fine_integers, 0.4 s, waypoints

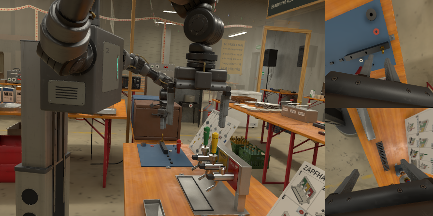R 436 -360 1170, 0 0 -100, 99 17 0, 110. L 279 738 908, 0 -1 -100, 30 95 -1, 30. Base. Camera 409 -989 1287, -8 99 -15, 99 9 7
43638,-35988,116998,-20218,-24017,-28,11000,27851,73798,90784,-4832,-31040,114,3017,0,0,0

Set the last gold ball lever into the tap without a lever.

43674,-36047,116964,-20216,-24014,-20,11000,27606,75264,89860,-4149,-31105,-69,3017,0,10,-4
